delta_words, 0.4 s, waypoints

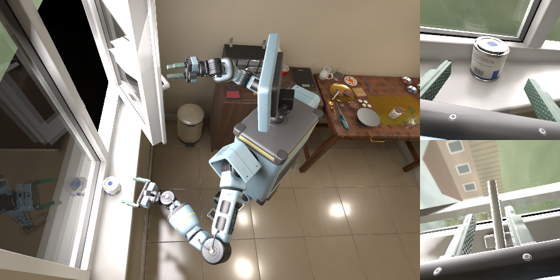R -93 796 835, -96 -2 -27, -2 100 2, 44. L -261 1174 423, -93 22 28, 29 0 96, 109. Camera 2219, 9 85 52, 99 -11 0

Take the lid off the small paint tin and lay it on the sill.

R left 63 down 3 near 18 close 13 L left 1 down 1
